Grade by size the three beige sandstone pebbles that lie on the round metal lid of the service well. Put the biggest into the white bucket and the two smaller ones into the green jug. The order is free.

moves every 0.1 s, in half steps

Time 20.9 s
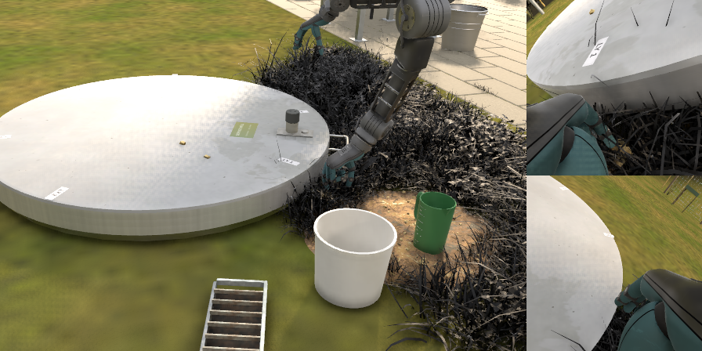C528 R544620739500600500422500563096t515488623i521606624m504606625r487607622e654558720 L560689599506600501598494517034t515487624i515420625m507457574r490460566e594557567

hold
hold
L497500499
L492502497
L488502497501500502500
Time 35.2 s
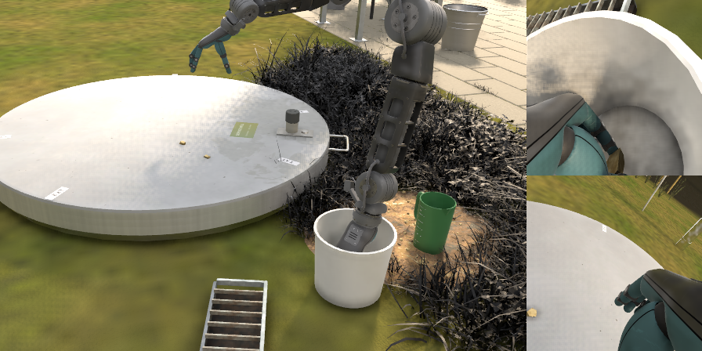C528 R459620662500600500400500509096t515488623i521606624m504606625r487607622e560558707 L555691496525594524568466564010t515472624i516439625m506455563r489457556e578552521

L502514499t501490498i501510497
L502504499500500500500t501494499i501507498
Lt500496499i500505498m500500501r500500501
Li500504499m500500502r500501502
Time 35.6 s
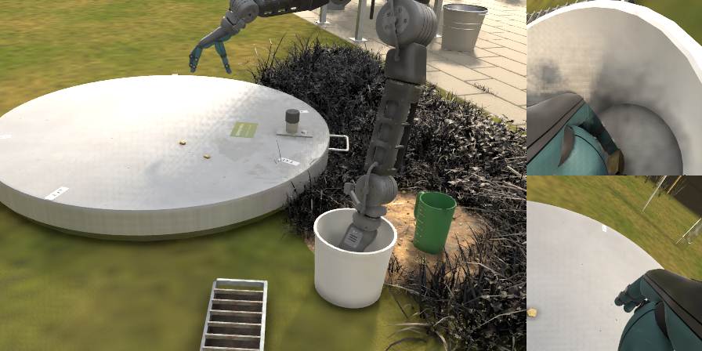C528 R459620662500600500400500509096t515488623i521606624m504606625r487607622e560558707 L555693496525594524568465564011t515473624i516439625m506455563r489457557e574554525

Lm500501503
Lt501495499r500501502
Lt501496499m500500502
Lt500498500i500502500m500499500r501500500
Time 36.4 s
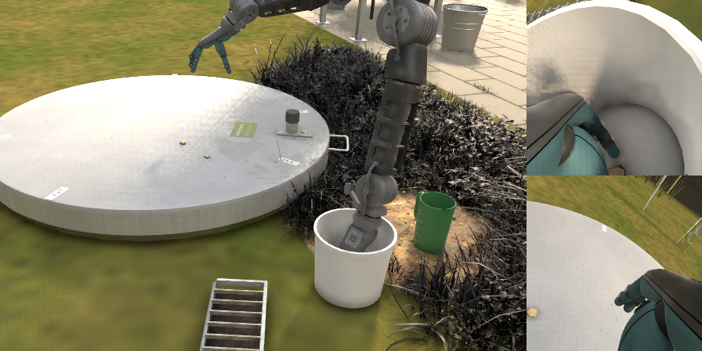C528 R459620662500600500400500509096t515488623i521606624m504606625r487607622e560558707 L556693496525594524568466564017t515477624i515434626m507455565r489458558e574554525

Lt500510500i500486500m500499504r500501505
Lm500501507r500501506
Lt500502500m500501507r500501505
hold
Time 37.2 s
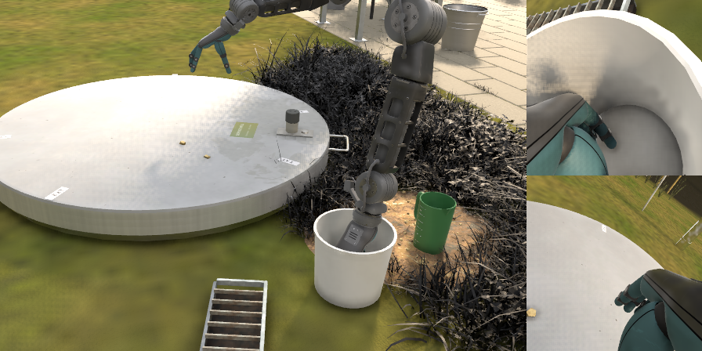C528 R459620662500600500400500509096t515488623i521606624m504606625r487607622e560558707 L555690497525594523568466564031t515485624i515421626m507456574r490460566e578552521

L503438496
L503418496e566420420
L500402500
L496390502
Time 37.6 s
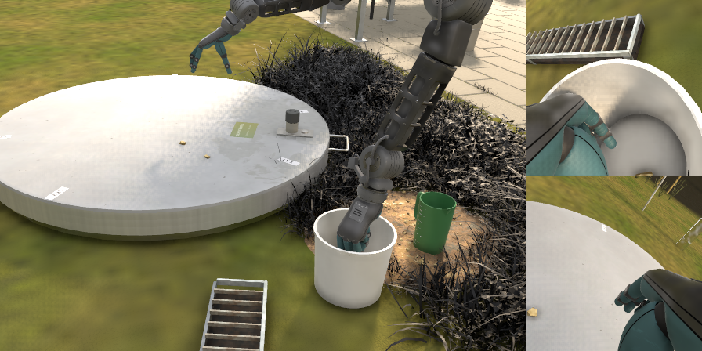C528 R459620662500600500400500509096t515488623i521606624m504606625r487607622e560559707 L556672496525594523568466565031t515485624i515421626m507456574r490460566e591537506

L495386504
L488388508499498503500
L475394512495496504500e519412456
L450416521493494508500e508446474
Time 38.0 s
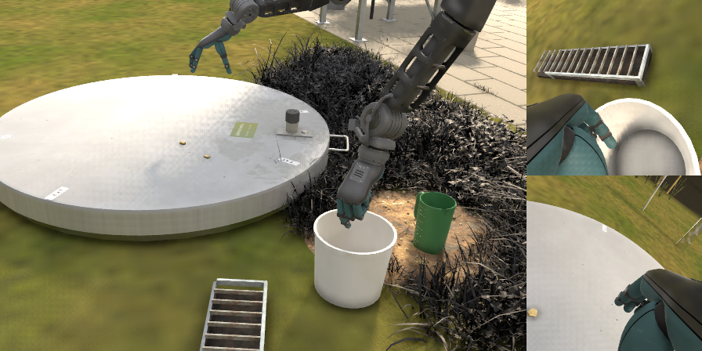C528 R459620662500600500400500509096t515488623i521606624m504606625r487607622e560559707 L553650497523595521568469566031t515485624i515421626m507456574r490460566e598517495

L422444531490494511500e502488495
L408472535488492512500e499522512
L410488534488494512500e493540519
L427496528491496509500
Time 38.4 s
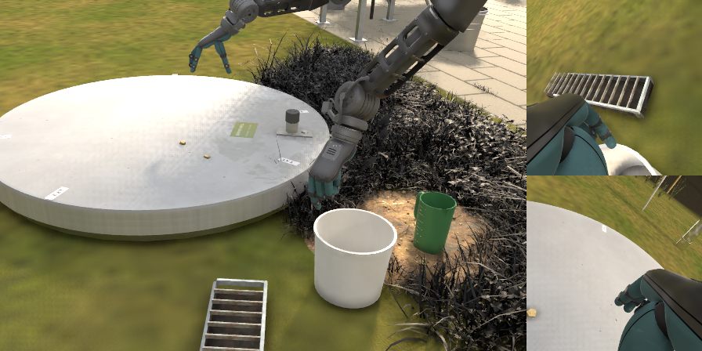C528 R459620662500600500400500509096t515488623i521606624m504606625r487607622e560558707 L535645503514598514567480572031t515485624i515421626m507456574r490460566e597519495

L443498520494496507500
L465498510
hold
hold
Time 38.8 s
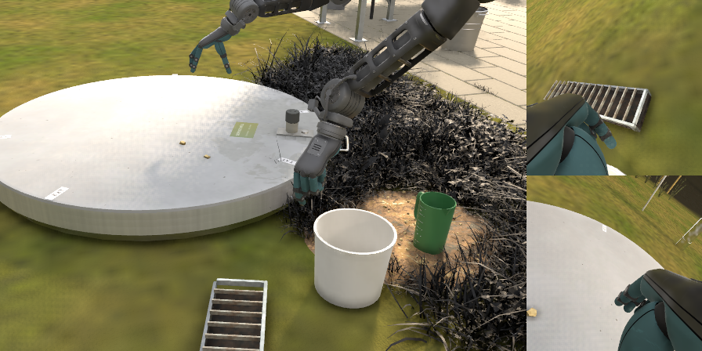C528 R459620662500600500400500509096t515488623i521606624m504606625r487607622e560558707 L529644505512598513566482573031t515485624i515421626m507456574r490460566e596523497

hold
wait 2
Lt500503501i500496501
Lt500512501i500486501
Lt500521500i500481500
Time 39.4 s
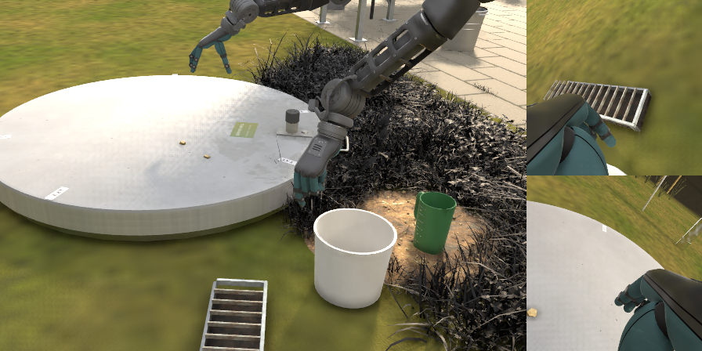C528 R459620662500600500400500509096t515488623i521606624m504606625r487607622e560558707 L529644505512598513566482573035t515487625i515419626m507456574r490460566e596523497

Lt500522498i500479497
Lt500516497
Li500493498
Lt500503499
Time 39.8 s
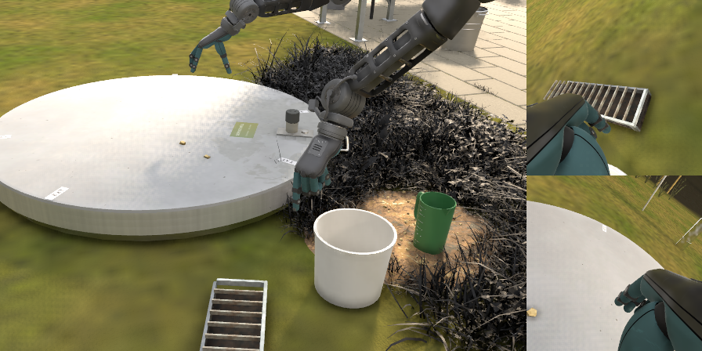C528 R459620662500600500400500509096t515488623i521606624m504606625r487607622e560558707 L529644505512598513566482573071t515511623i515395624m507456574r490460566e596523497

hold
B500500499
B501500494
B502500484
B503501473
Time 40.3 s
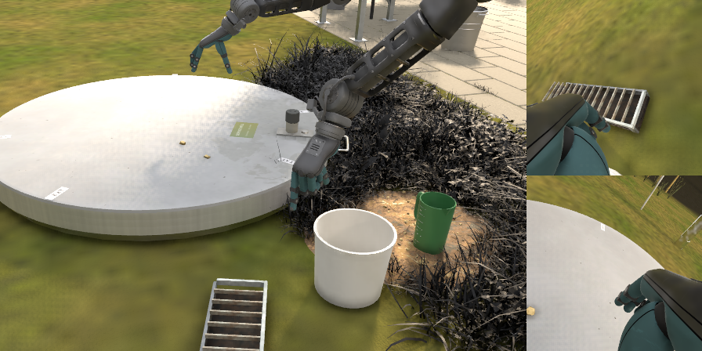C528 R460620664500600500401500511096t515488623i521606624m504606625r487607622e562558707 L527644506513598513567482572072t515512623i515394624m507456574r490460566e593523497

B503502462
B504503452
B506503442
B507503434
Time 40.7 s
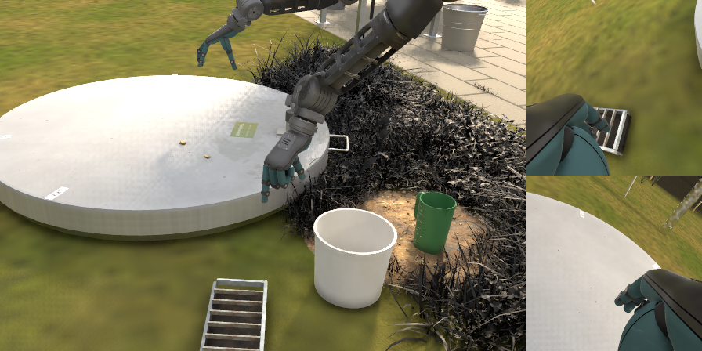C528 R464620678500600500403500524096t515488623i521606624m504606625r487607622e571558709 L511644513514598511576482563072t515512623i515394624m507456574r490460566e575523496

B507504427
B507506422
B508506418
L503500496 B508506415
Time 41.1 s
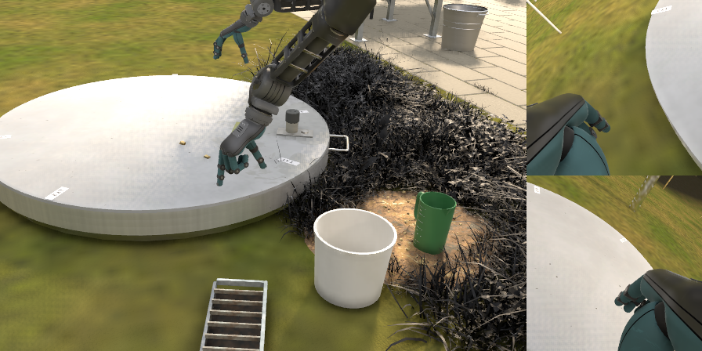C528 R475620701500600500410500544096t515488623i521606624m504606625r487607622e586558708 L485644530516598508588482545072t515512623i515394624m507456574r490460566e545523499

B507507414
B507508414
B507508417
B505508420
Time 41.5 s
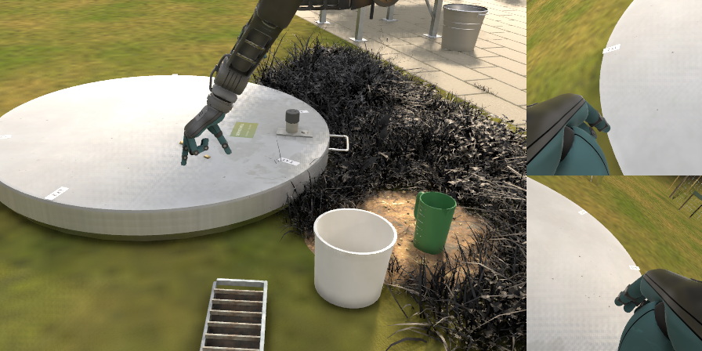C528 R493620722500600499423500564096t515488623i521606624m504606625r487607622e603558702 L462644554517598504596482522072t515512623i515394624m507456574r490460566e513523510

B504507425
B504506431
B503506440
B502506448
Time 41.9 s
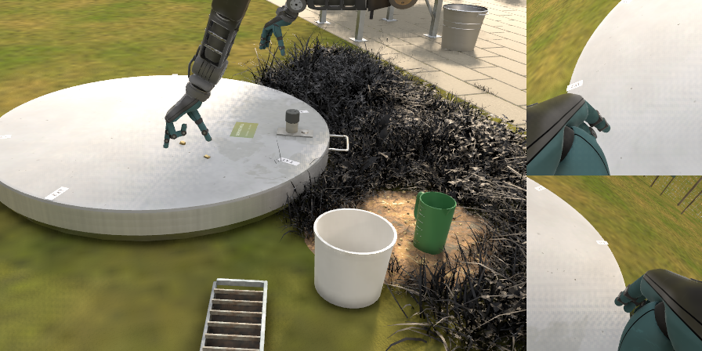C528 R510620734500600499436500577096t515488623i521606624m504606625r487607622e615558694 L450644574518598500598482505072t515512623i515394624m507456574r490460566e489523523

B502505458
B501503468
B501502480
B500501491
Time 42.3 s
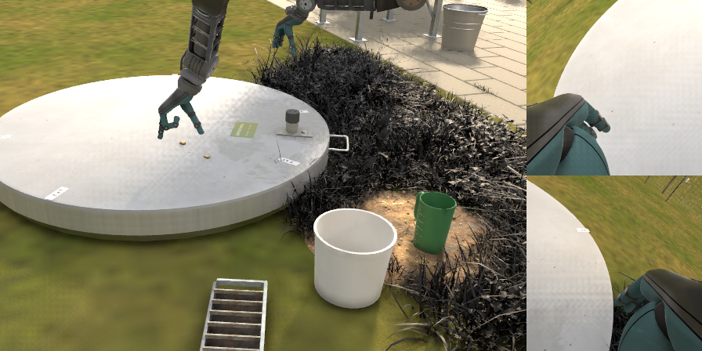C528 R522620740500600500445500584096t515488623i521606624m504606625r487607622e621558689 L443644587518598498598482494072t515512623i515394624m507456574r490460566e479523530

hold
hold
hold
hold
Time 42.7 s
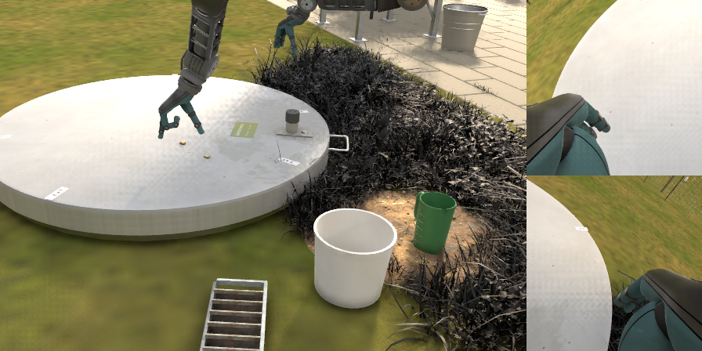C528 R523620739500600500445500584096t515488623i521606624m504606625r487607622e621558688 L443644587518598498598482493072t515512623i515394624m507456574r490460566e479523531

hold
hold
hold
hold
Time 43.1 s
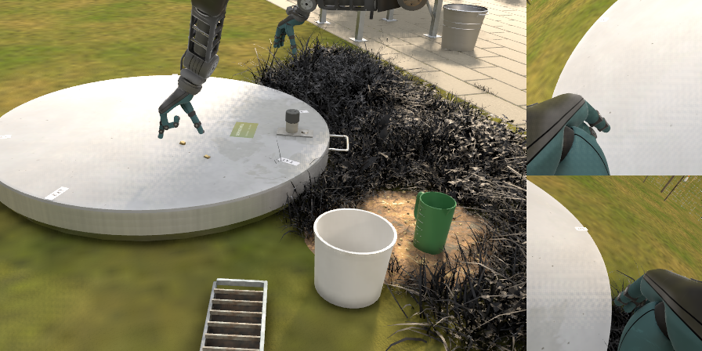C528 R523620740500600500445500584096t515488623i521606624m504606625r487607622e621558688 L443644588518598498598482493072t515512623i515394624m507456574r490460566e479523531

L499502521501500502500t500484502i500510502
L498506547t500483500i500512502
L497510577501502506500t500486498i500513501
L498514594500502509500t500491492i500511493
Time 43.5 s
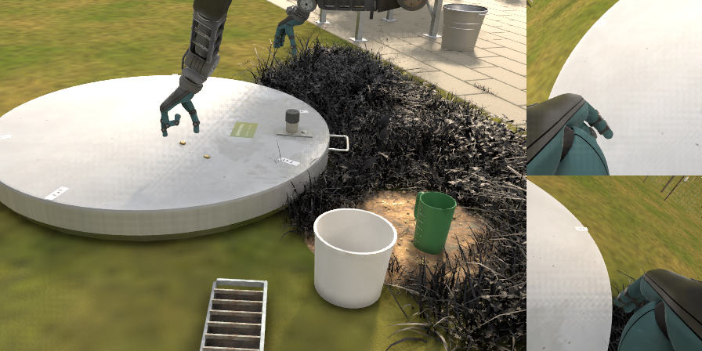C528 R522620739500600500445500584096t515488623i521606624m504606625r487607622e621558688 L443645595516599499598484493049t515496623i515407626m507456574r490460566e480529534

L499516605501504511500t501489484i500511488
L498518607501504511500t501491485i501511483e514566562
L495524606502504513500t501489490i501510488e514566571
L495532602502502513500t500491496i501510494e517566578
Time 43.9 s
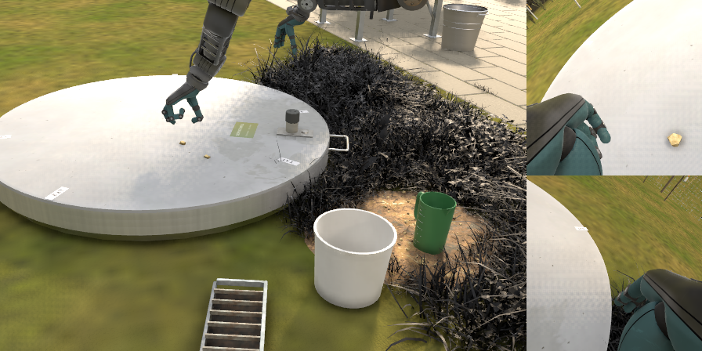C528 R523620740500600500445500584096t515488623i521606624m504606625r487607622e621558688 L442649617508600499599492490029t517484607i516423609m507456574r490460566e483542546

L497550588502502510500t500498499i500501499
L500562571502502510500t500496499i501503499m500500498r500500498
L501566544502502508500t500499500i500503500m500500501r501500500
L501560521t500498500m500500501
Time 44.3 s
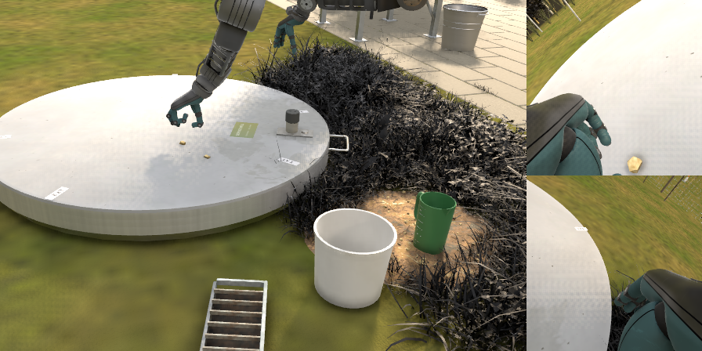C528 R523620740500600500445500584096t515488623i521606624m504606625r487607622e621558688 L441659631502600500599498489022t517478606i517427607m507456573r490460565e488554562

L499548503t500502500i500501500r500500501
L499532498501500502500t500498499i500503499m500500499r500500499
L499516498t500500499i500501500m499500500r499500500
Lt500497499i500504499m500500498r500500499
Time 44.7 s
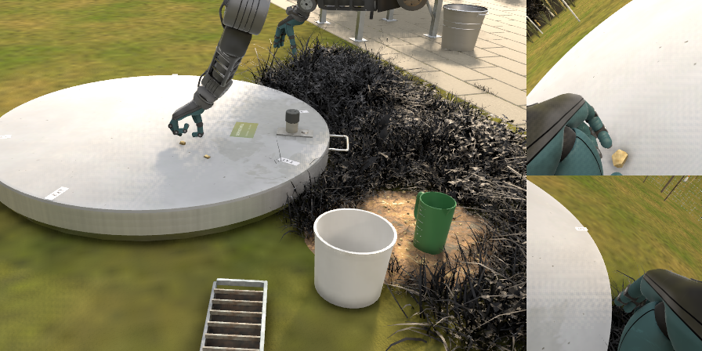C528 R522620740500600500445500584096t515488623i521606624m504606625r487607622e621558688 L441668632500600500599500489018t516477606i517431607m506456574r490460565e490556568

Lt501500501i500499501m500500501r500500501
Lm500500501
L499500498t500501501m500500501
Li500499500
hold
L499500498
hold
